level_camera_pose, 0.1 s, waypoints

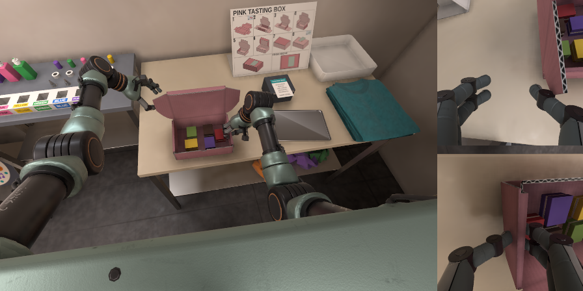R 53 697 450, -31 95 11, -94 -29 -17, 1, tips 0 -4 139, 12 15 147, -12 15 147. L -250 603 558, 52 80 28, 11 26 -96, 53, tips 0 36 146, 12 -35 146, -12 -35 146. Base. Camera 747, 0 87 49, 100 0 0
R513674362469595511406471483001t500500500i500500500m500500500 L438651389552580528511526404053t500500500i500500500m500500500 B500500500

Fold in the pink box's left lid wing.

R513678362471595510405473484000t500519490i500476489m500476490 L443650381555580523512520403054t500501500i500499500m500499500
